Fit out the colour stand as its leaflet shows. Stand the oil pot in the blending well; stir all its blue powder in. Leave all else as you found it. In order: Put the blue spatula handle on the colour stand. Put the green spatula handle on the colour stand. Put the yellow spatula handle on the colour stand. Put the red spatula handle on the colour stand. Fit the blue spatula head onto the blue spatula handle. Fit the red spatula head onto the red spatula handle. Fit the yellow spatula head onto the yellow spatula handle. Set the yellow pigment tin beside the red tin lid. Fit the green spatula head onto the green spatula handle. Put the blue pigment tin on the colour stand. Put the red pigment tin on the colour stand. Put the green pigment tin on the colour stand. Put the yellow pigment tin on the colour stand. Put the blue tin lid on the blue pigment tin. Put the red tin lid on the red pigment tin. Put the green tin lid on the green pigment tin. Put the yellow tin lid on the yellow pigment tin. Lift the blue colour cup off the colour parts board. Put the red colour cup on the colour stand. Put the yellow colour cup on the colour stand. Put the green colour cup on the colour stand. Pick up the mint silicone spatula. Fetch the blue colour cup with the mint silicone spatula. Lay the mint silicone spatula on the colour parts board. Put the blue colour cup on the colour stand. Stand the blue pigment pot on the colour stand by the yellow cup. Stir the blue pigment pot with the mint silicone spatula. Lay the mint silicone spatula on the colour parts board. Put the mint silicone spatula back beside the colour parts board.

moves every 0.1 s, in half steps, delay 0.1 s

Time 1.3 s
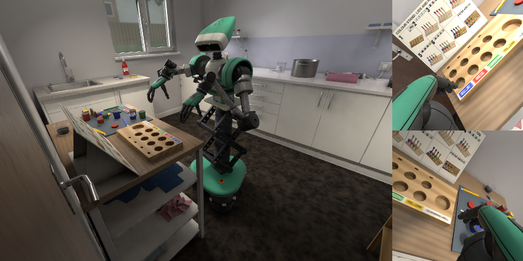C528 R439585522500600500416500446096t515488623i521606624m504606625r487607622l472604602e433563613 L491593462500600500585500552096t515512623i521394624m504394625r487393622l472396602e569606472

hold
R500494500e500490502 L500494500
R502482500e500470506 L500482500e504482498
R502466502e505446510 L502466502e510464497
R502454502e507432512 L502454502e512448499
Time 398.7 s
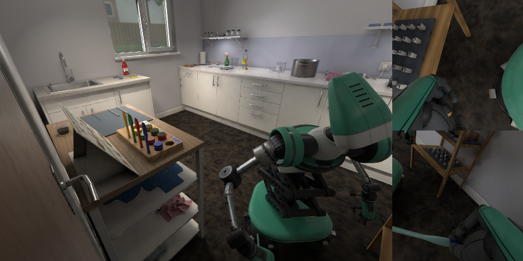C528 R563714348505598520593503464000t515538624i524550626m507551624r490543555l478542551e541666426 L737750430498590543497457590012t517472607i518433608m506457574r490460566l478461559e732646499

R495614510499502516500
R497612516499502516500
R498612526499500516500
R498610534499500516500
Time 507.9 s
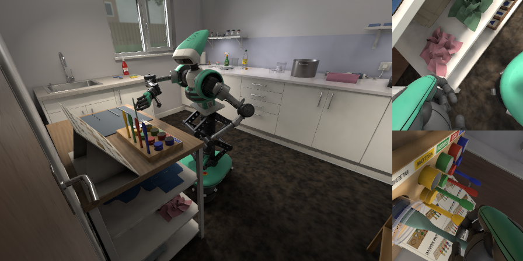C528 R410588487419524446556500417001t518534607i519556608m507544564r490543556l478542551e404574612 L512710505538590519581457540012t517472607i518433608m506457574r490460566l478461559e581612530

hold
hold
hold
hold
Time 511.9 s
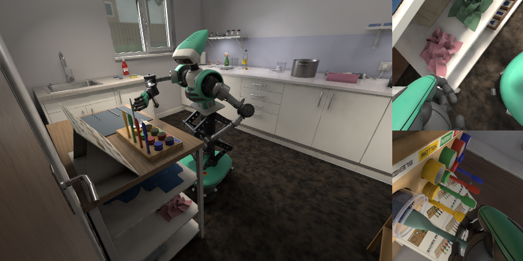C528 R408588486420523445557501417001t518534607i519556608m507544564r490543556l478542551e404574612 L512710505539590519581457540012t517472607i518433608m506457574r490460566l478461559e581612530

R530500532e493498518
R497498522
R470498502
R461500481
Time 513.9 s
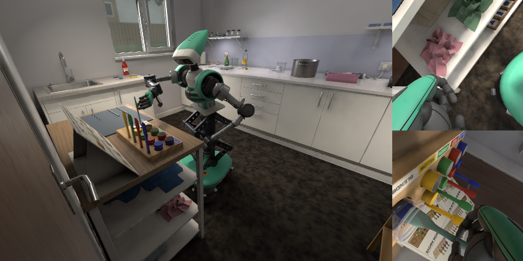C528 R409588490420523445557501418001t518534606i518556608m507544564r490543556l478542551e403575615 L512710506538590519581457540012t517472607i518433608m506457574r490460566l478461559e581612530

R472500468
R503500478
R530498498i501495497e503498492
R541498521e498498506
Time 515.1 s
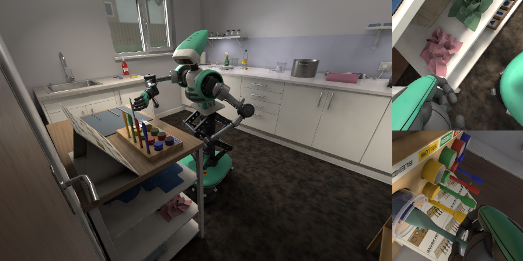C528 R408588486420523445557501417001t518534606i518556608m507544564r490543556l478542551e404574612 L512710505538590519581457540012t517472607i518433608m506457574r490460566l478461559e581612530

R530500532t499503498
R498500524
R468500504e495492512
R459500479e502490494
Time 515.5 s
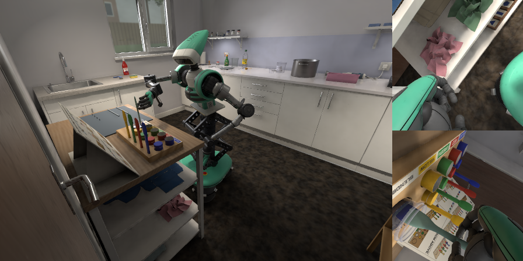C528 R409588490420523445557501418001t518534606i518556608m507544564r490543556l478542551e403575615 L512710506538590519581457540012t517472607i518433608m506457574r490460566l478461559e581612530

R470500468e507492480
R503498478
R532498498t500504498i501494497m500500499
R541498521t500503498i501495497
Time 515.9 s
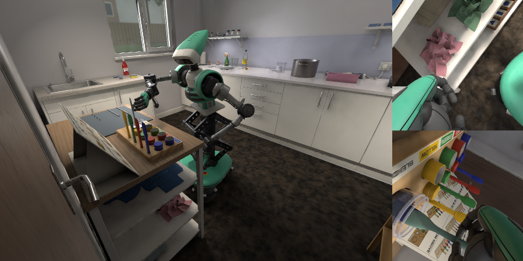C528 R408588486420524445556501417001t518534606i518556608m507544564r490543556l478542551e404574612 L512710505539590519581457540012t517472607i518433608m506457574r490460566l478461559e581612530

R530500532
R497500522
R470500502
R461500481
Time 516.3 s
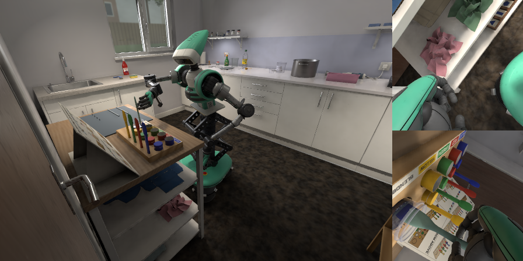C528 R409588490420523445557501418001t518534606i518556608m507544563r490543556l478542551e403575615 L512710506538590519581457540012t517472607i518433608m506457574r490460566l478461559e581612530

R470498470m500500501
R503498478t499503498
R532498498t499504497
R541500521t499503498e498500506
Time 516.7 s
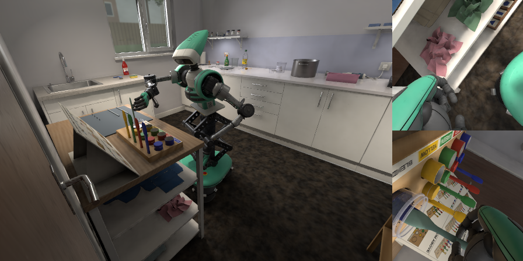C528 R408588486420524445557501418001t518534606i518556608m507544564r490543556l478542551e404575612 L512710505539590519581457540012t517472607i518433608m506457574r490460566l478461559e581612530

R530500532e493498518
R497500522
R468500502
R459498481
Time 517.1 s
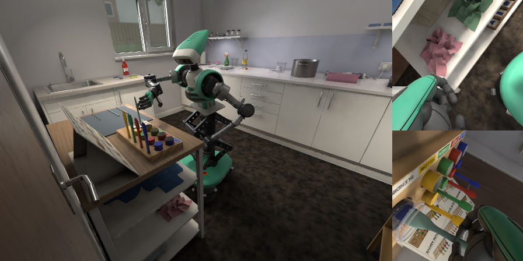C528 R409589490420523445557501418001t518534606i518556608m507544564r490543556l478542551e403574615 L512710506538590519581457540012t517472607i518433608m506457574r490460566l478461559e581612530

R470498470
R503498478
R532500498t499504498i501494497
R541500521t499503498i501495497
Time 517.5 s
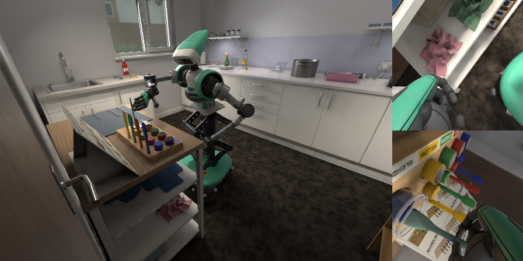C528 R408588486420523445557501418001t518534606i518556608m507544564r490543556l478542551e404574612 L512710505539590519581457540012t517472607i518433608m506457574r490460566l478461559e581612530

R530500532
R497498522t500503498
R470498502
R461498479e502490494
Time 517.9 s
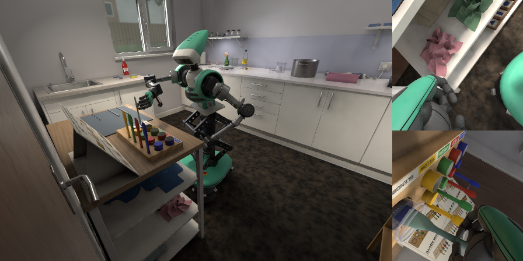C528 R409588490420523445557501418001t518534606i518556608m507544564r490543556l478542551e403575615 L512710506538590519581457540012t517472607i518433608m506457574r490460566l478461559e581612530

R470500468e507490482
R503500478e507496482
R532500500t499504497i501494497e503502490
R541500521t499503498i501495498
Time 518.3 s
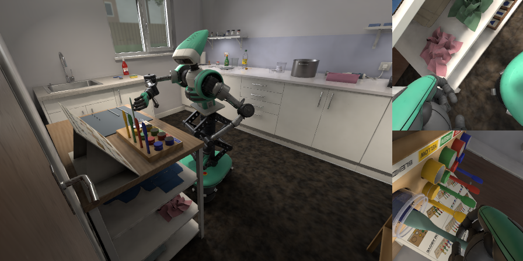C528 R409589486420524445557501418001t518534606i518556608m507544564r490543556l478542551e404574612 L512710505539590519581457540012t517472607i518433608m506457574r490460566l478461559e581612530

R530498532
R497498522
R468500504i501495497
R459500481
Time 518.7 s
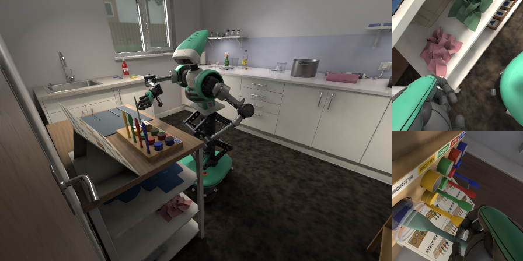C528 R409588490420523445557501418001t517534606i519556609m507544564r490543556l478542551e403574615 L512710506538590519581457540012t517472607i518433608m506457574r490460566l478461559e581612530

R470500468
R503498478
R530498496t500504498i501494497
R530498504t500503498i501495497
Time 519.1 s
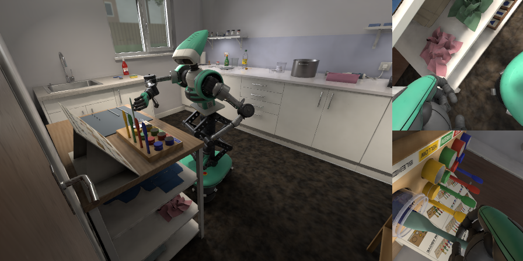C528 R408588486420523445557501418001t517534606i519556608m507544564r490543556l478542551e404574612 L512710505539590519581457540012t517472607i518433608m506457574r490460566l478461559e581612530

R514500503
hold
R500500500
hold
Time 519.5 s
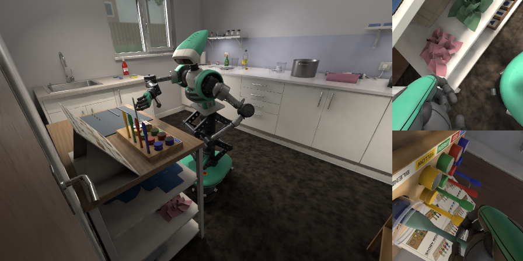C528 R410589486420523445556501417001t518534606i519556608m507544564r490543556l478542551e404575612 L512710505539590519581457540012t517472607i518433608m506457574r490460566l478461559e581612530

R504498506
R513498521500500498500
R514500529
R489500519e493494518
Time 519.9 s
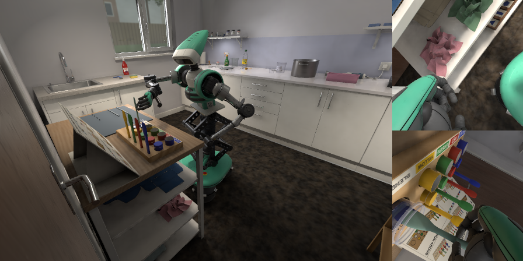C528 R412588490420524445557500418001t518534606i519556608m507544564r490543556l478542551e403575614 L512710505538590519581457540012t517472607i518433608m506457574r490460566l478461559e581612530

R466498498e497490508
R460498477e503492492
R476500470e507498480
R509500481e507500482
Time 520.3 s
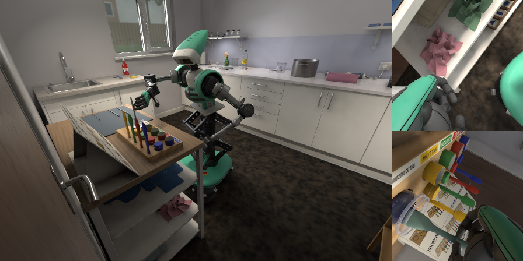C528 R406588487420524445556500417001t518534607i519556608m507544564r490543556l478542551e404574613 L512710505538590519581457540012t517472607i518433608m506457574r490460566l478461559e581612530

R534500502e503504492
R542498523e499502508
R526498532
R491500521
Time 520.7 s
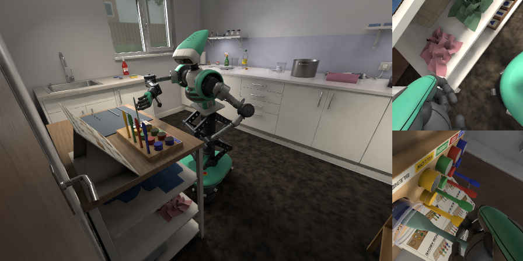C528 R412588490420524445557500418001t518534607i519556608m507544564r490543556l478542551e403574614 L512710505538590519581457540012t517472607i518433608m506457574r490460566l478461559e581612530

R464500498
R458500475
R476498470
R511498481
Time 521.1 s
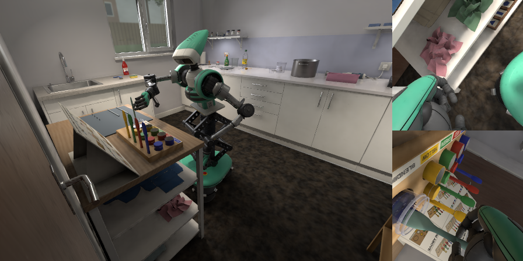C528 R406588487420524445556500417001t518534607i519556608m507544564r490543556l478542551e404574613 L512710505539590519581457540012t517472607i518433608m506457574r490460566l478461559e581612530

R536498504t499504498m500501499
R542500523t499503498
R524500532
R489500519
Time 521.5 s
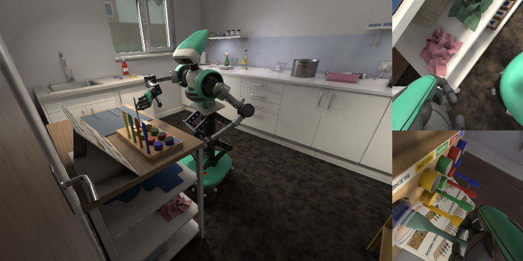C528 R412588490420524445557500418002t517534607i519556608m507545563r490543556l478542551e404575614 L512710505538590519581457540012t517472607i518433608m506457574r490460566l478461559e581612530

R464498498m500499501
R460498477e501490490
R476498470e507490478
R509500481e507496482
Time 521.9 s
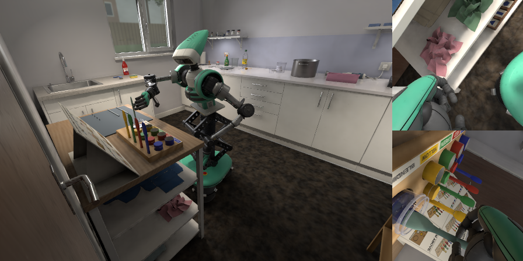C528 R406589487420524445556500417001t517534607i519556608m507544564r490543556l478542551e404574613 L512710505539590519581457540012t517472607i518433608m506457574r490460566l478461559e581612530

R534498502e503502492
R542500525e497506508
R526500532e493504518
R491498519e493500518
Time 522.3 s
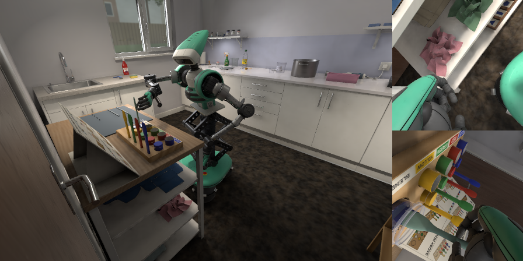C528 R412588490420524445557500418001t517534607i519556608m507544564r490543556l478542551e403574614 L512710505538590519581457540012t517472607i518433608m506457574r490460566l478461559e581612530

R466498498t500504497m500501499e497496508
R458502477t500503498e503496492
R476500470e507496480
R511498481e507500482
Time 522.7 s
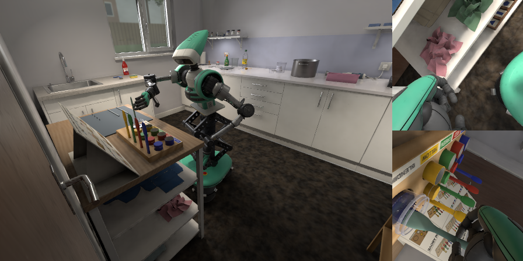C528 R406588487420524445556500417002t518534606i519556608m507545563r490543556l478542551e404574613 L512710505538590519581457540012t517472607i518433608m506457574r490460566l478461559e581612530

R534500502t500504497e503504492
R540496523t500503498e499504508
R524500532e493504518
R491500521e493500518
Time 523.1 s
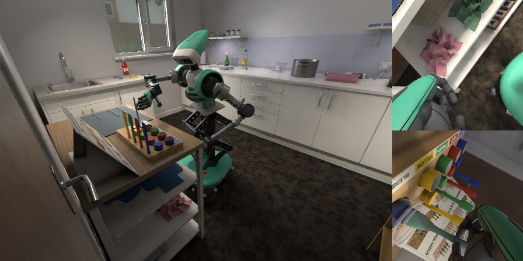C528 R412588490420524445557500418002t518534606i519556608m507545563r490543556l478542551e403574614 L512710505538590519581457540012t517472607i518433608m506457574r490460566l478461559e581612530

R466500498e497496508
R460498475e503494490
R478502469t499503498m500499501e507498480
R509498481e507500482
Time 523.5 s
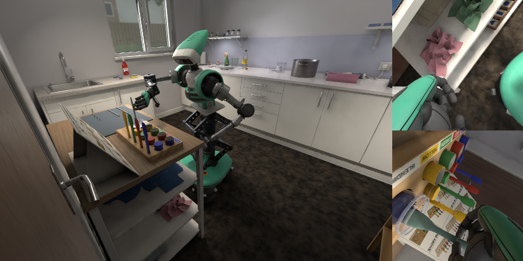C528 R406588487420524445556500417002t518534606i519556608m507545563r490543556l478542551e404574613 L512710505539590519581457540012t517472607i518433608m506457574r490460566l478461559e581612530

R534498504t499504497e504504494
R540498525t500503498e497504508
R524500532e493502518
R491502519
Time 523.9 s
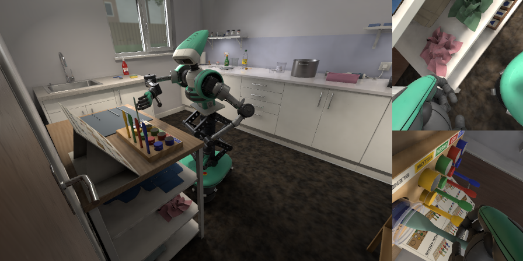C528 R412589490420524445557500418001t518534606i519556608m507544564r490543556l478542551e403574614 L512710506539590519581457540012t517472607i518433608m506457574r490460566l478461559e581612530

R466498496t499504498m500501499
R460500477t499503498
R476498470
R509498481
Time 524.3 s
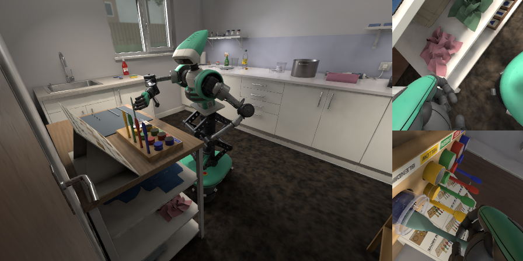C528 R406588487420524445556500417002t517534606i519556608m507545563r490543556l478542551e404574613 L512710505539590519581457540012t517472607i518433608m506457574r490460566l478461559e581612530

R534498502
R542500525
R524500532m500499501
R491500519
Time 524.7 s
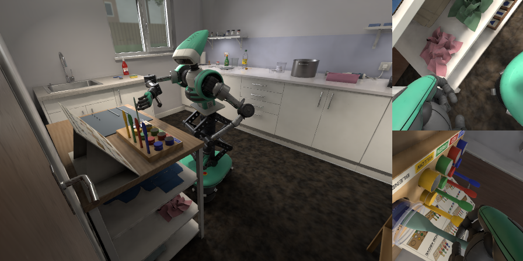C528 R412588489420524445557500418002t517534606i519556608m507545563r490543556l478542551e404575613 L512710505538590519581457540012t517472607i518433608m506457574r490460566l478461559e581612530

R466498496t500504497
R460500477t500503498e501490492
R476498470
R509500481
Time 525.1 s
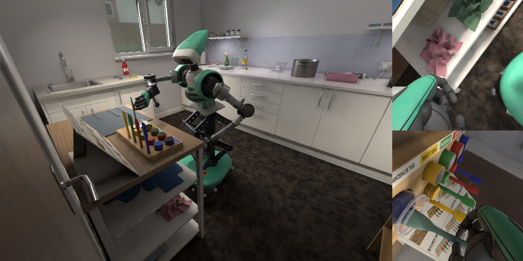C528 R406589487420524445556500417001t518534606i519556608m507544564r490543556l478542551e404574613 L512710505539590519581457540012t517472607i518433608m506457574r490460566l478461559e581612530

R534498504
R542498525
R524498532
R491500519
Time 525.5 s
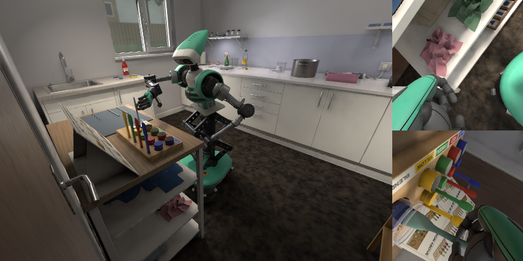C528 R412588490420524445557500418001t518534606i519556608m507544564r490543556l478542551e403575614 L512710505538590519581457540012t517472607i518433608m506457574r490460566l478461559e581612530

R466500498t500504497m500501499
R458500477t500503498
R476500470
R509500481
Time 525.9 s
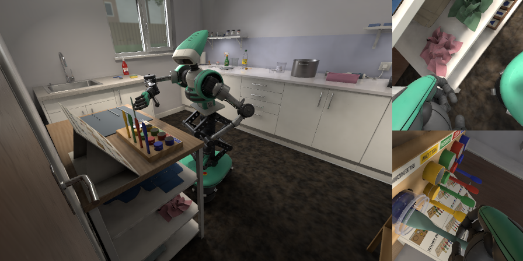C528 R406588487420524445556500417002t518534606i519556608m507545563r490543556l478542551e404574613 L512710505539590519581457540012t517472607i518433608m506457574r490460566l478461559e581612530

R534498502t499504498e503498492
R542498523t499503498e497498508
R524498532e493500518
R491502521e493500518
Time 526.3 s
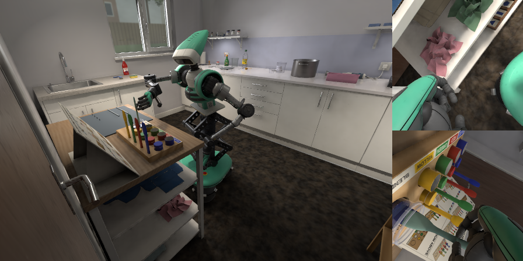C528 R412588490420524445557500418002t517534606i519556608m507545563r490543556l478542551e403574614 L512710505538590519581457540012t517472607i518433608m506457574r490460566l478461559e581612530

R466500498t500504497
R460500475t500503498
R476498468
R509498481
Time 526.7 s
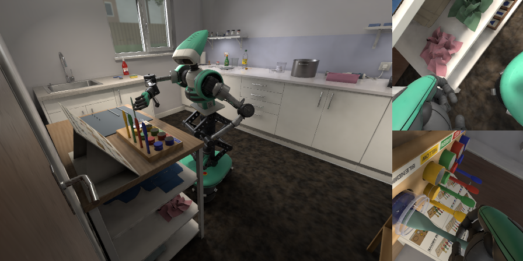C528 R406589486420524445556500417002t518534606i519556608m507545563r490543556l478542551e404574613 L512710505539590519581457540012t517472607i518433608m506457574r490460566l478461559e581612530

R534498504
R542498525
R524500532
R491500519
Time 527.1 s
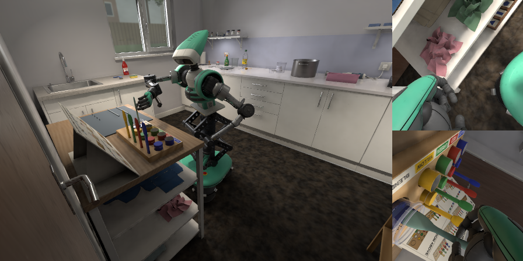C528 R412588490420524445557500418002t518534606i519556608m507545563r490543556l478542551e403575614 L512710505538590519581457540012t517472607i518433608m506457574r490460566l478461559e581612530

R466500498
R460498477
R476500470
R509500481e507494482
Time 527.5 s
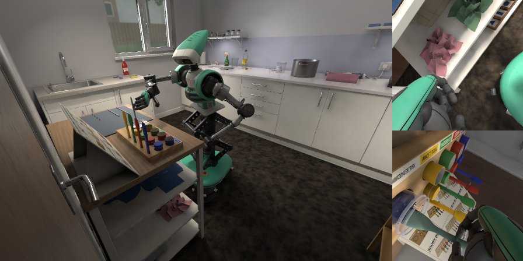C528 R406588487420524445556500417002t518534606i519556608m507545563r490543556l478542551e404575613 L512710505539590519581457540012t517472607i518433608m506457574r490460566l478461559e581612530

R530500498
R528498504
hold
hold
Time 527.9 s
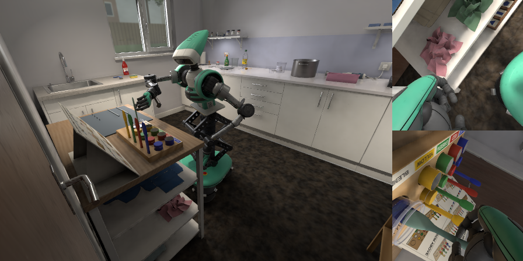C528 R410588486420524445556500417002t518534606i519556608m507545563r490543556l478542551e404574612 L512710505538590519581457540012t517472607i518433608m506457574r490460566l478461559e581612530

Rm500499501
hold
hold
hold
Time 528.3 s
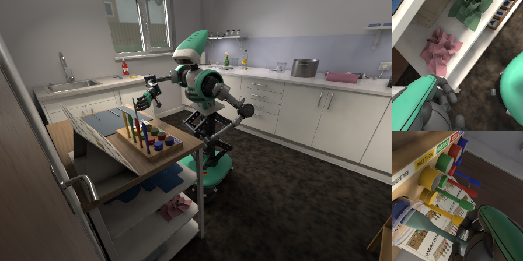C528 R410588486420524445556500417001t518534606i519556608m507544564r490543556l478542551e404574612 L512710505538590519581457540012t517472607i518433608m506457574r490460566l478461559e581612530

hold
hold
hold
R511498517
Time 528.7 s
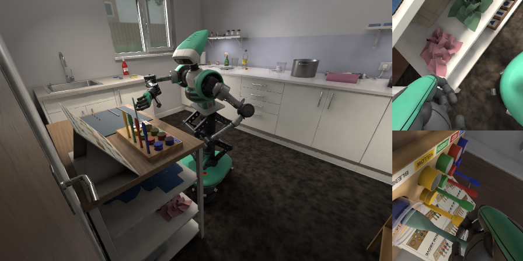C528 R410588486420524445557500417001t518534606i519556608m507544564r490543556l478542551e404574612 L512710505538590519581457540012t517472607i518433608m506457574r490460566l478461559e581612530

R516498531
R498498524
R468500504
R459500481
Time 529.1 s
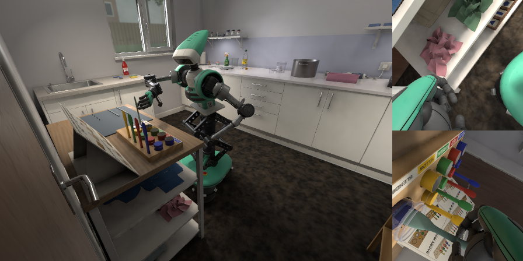C528 R409588490420524445557500418001t518534606i519556608m507544564r490543556l478542551e403575615 L512710506538590519581457540012t517472607i518433608m506457574r490460566l478461559e581612530

R470500468
R503498478
R532498498
R541498521e498500506
